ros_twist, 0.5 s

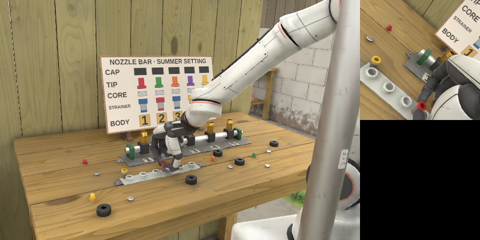R 466 293 24, 6 3 -100, 93 37 7, 3, tips 25 48 154, 26 83 156, 9 62 97, -14 57 87, -30 57 78. Base. Camera -432 534 467, 91 -29 -29, -29 -96 5

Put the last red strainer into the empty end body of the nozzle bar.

twist: {linear: {x: 0.083, y: -0.125, z: 0.082}, angular: {x: 0.00, y: 0.01, z: -0.03}}
gripper: {position: 0.000}
thumb: {thumb_x: 0.000, thumb_y: 0.000, thumb_z: 0.000}
index: {index_x: 0.000, index_y: 0.000, index_z: 0.000}
middle: {middle_x: 0.000, middle_y: 0.000, middle_z: -0.012}
ring: {ring_x: 0.000, ring_y: 0.003, ring_z: -0.012}
little: {little_x: -0.002, little_y: 0.004, little_z: -0.008}
cmd_vel: {linear: {x: 0.000, y: 0.000}, angular: {z: 0.000}}
